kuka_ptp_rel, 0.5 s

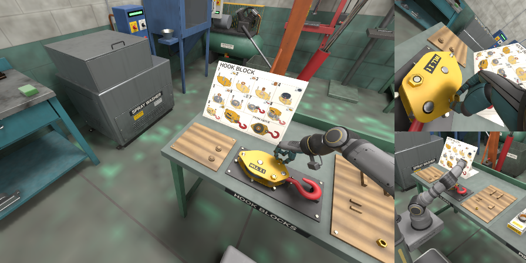R joints 48 48 76 94 -21 49 -48, 507 135 66, 0 -1 -100, 33 94 -1, 6, tips 12 26 104, 13 53 105, 6 36 58. Torso joints 483. Base. Camera 10 201 590, 61 38 -69, 53 -85 0

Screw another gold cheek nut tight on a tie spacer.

PTP_REL {A1 -35.18, A2 -28.14, A3 -37.24, A4 10.88, A5 -18.36, A6 -11.17, A7 80.73}
GRIP(0.0)
SET_middle({middle_x 0.1, middle_y 0.1, middle_z -4.1})
